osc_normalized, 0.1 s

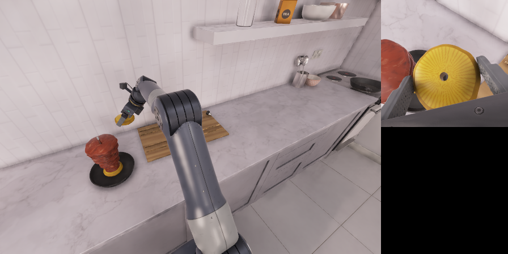R 718 113 250, 37 52 -77, 81 -58 0, 89. Base. Camera 18 114 701, 69 -36 -63, -46 -89 0

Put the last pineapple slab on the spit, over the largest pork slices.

[-0.087, 0.133, 0.053, -0.002, -0.005, 0.076, -0.60, 0.000, 0.000, 0.000]
